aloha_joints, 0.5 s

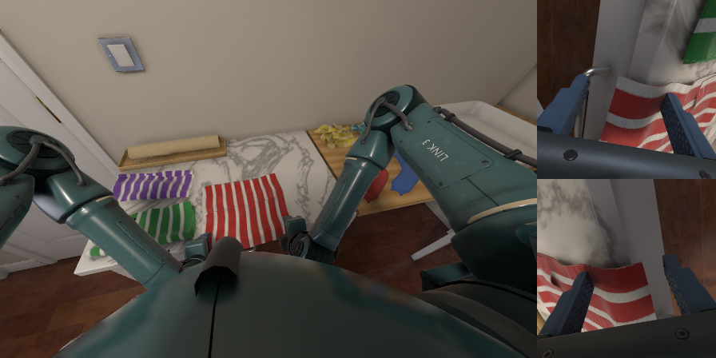R joints 89 16 -146 133 -163 83 54, 334 -124 830, 63 0 -78, -78 0 -63, 68. L joints 88 13 -146 133 -163 85 56, 325 117 828, 64 -1 -77, 77 0 64, 71. Torso joints 428. Base. Head -11 49. Camera 106 -15 1353, 65 -13 -75, -20 -98 0
[1.539, 0.234, -2.547, 2.321, -2.850, 1.487, 0.983, 0.64, 1.558, 0.279, -2.541, 2.316, -2.845, 1.449, 0.937, 0.62, 0.428, 0.000, 0.000, 0.000, -0.200, 0.850]

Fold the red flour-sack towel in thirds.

[1.561, 0.248, -2.542, 2.291, -2.836, 1.430, 0.959, 0.64, 1.554, 0.327, -2.510, 2.286, -2.846, 1.409, 0.873, 0.62, 0.429, 0.000, 0.000, 0.000, -0.200, 0.851]
